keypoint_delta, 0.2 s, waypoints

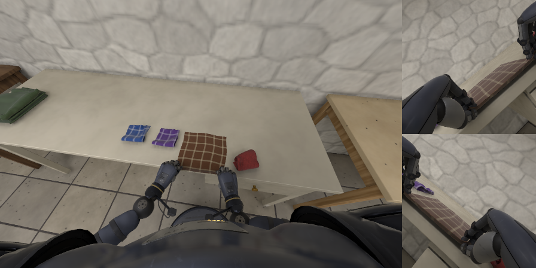R 84 629 215, -11 75 65, -13 -66 74, 0, tips 15 36 124, 21 50 125, 4 49 125, -13 47 121, -28 48 110. L -104 630 242, 29 75 59, -33 66 -68, 0, tips 15 -37 125, 21 -49 125, 4 -49 125, -13 -47 122, -28 -50 109. Base. Head -5 55. Camera 1453, 0 82 57, 100 0 0

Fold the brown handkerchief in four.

R502471514501505495500499501t501509498i500496499m500499499r500500500l500500500 L504467517495509490499505497t501486496i499506498m500502499r500499500l500501500 B500500500 E502500
